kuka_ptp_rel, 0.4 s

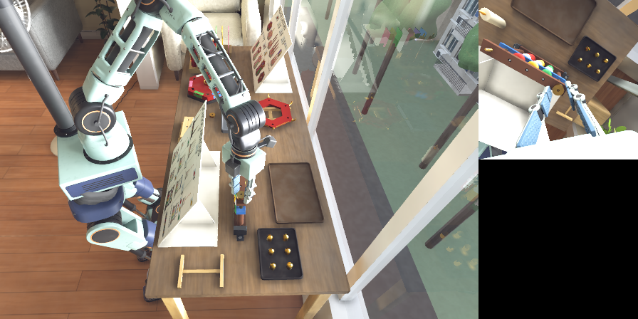R joints -6 39 -65 109 41 60 -103, 355 -311 208, 0 0 -100, 42 -91 0, 35. Torso joints 375. Base. Camera 140 -758 921, 27 60 -75, 92 -39 2

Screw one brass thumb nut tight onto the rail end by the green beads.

PTP_REL {A1 2.87, A2 -3.34, A3 4.98, A4 -0.12, A5 -4.66, A6 -2.17, A7 -19.63}
SET_torso({t1 -1.3})
